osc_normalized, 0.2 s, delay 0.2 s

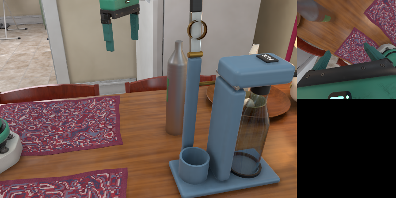R 260 327 1067, 1 2 -100, 1 -100 -2, 103. Camera 719 -241 1288, -48 73 -49, 84 55 -1

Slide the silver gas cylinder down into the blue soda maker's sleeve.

[0.055, 0.034, -0.009, 0.138, -0.149, 0.104, -0.75]
